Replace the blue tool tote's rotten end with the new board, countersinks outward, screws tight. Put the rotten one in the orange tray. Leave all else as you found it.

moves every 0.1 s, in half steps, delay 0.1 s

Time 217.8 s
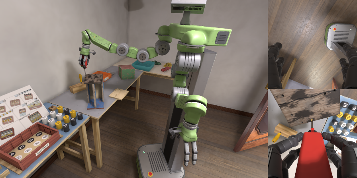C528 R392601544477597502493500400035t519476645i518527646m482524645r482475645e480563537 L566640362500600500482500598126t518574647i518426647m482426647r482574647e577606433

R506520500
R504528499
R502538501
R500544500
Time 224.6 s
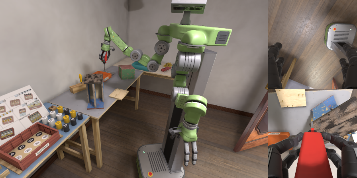C528 R434595570478597508462499407035t519476645i518527645m482524645r482475645e509575546 L566640362500600500482500598126t518574647i518426647m482426647r482574647e577605433

R575568546501516498500
R570574542499514497500
R568576541499514496500
R569578539501514496500
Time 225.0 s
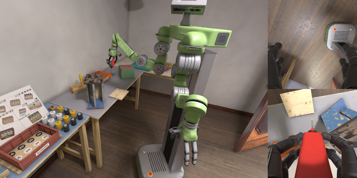C528 R449610580479597511452499412035t519476645i518527646m482524645r482475645e522587547 L566640362500600500482500598126t518574647i518426647m482426647r482574647e577605433

R571578540501514498500
R571576540500516500500
R570576542501516498500
R568574541501514498500
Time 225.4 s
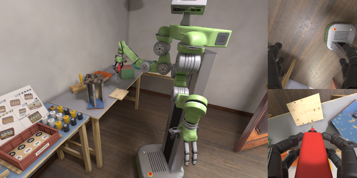C528 R463626589481597513443500418035t519476645i518527646m482524645r482475645e533600546 L566640362500600500482500598126t518574647i518426647m482426647r482574647e577605433

R569576539501514498500
R569576539500514500500
R565574538500514500500
R561570536500514500500
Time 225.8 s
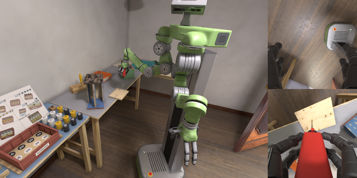C528 R477643597482597514435500424035t519476645i518527646m482524645r482475645e543611544 L566640362500600500482500598126t518574647i518426647m482426647r482574647e577605433

R547568529501510498500
R529564521501506498500
R513552511
R503534503
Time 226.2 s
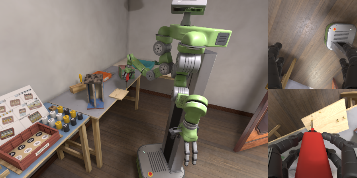C528 R485656603484598515431500428035t519476645i518527646m482524645r482475645e548618542 L566640362500600500482500598126t518574647i518426647m482426647r482574647e577605433

R500516500
R501504498
hold
hold
hold
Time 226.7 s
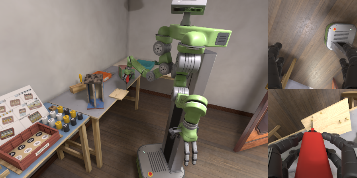C528 R485661603484598516430500428035t519476645i518527646m482524645r482475645e549620542 L566640362500600500482500598126t518574647i518426647m482426647r482574647e577605433

hold
hold
R500498500
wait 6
R501498496
R501500496
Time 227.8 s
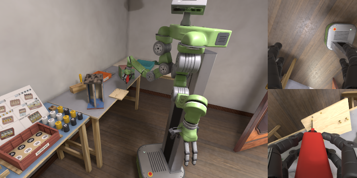C528 R485661603484598516430500428035t519476645i518527646m482524645r482475645e548620542 L566640362500600500482500598126t518574647i518426647m482426647r482574647e577605433

R503502497
R503506497
R503512497
R503518499
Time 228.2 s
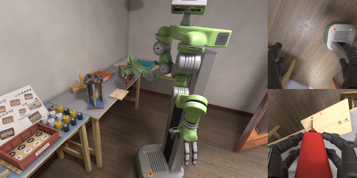C528 R485662603484598516430500428035t519476645i518527646m482524645r482475645e549620541 L566640362500600500482500598126t518574647i518426647m482426647r482574647e577605433

R500520500
R499520502498500499500
R494512517487500493500
R486506533474500489500
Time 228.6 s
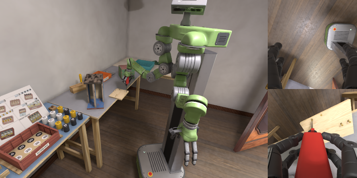C528 R485668603485598514430500428035t519476645i518527646m482524645r482475645e549621541 L566640362500600500482500598126t518574647i518426647m482426647r482574647e577605433

R481502542467500484500
R481506542465500484500
R481508542465500484500
R482508538467500484500
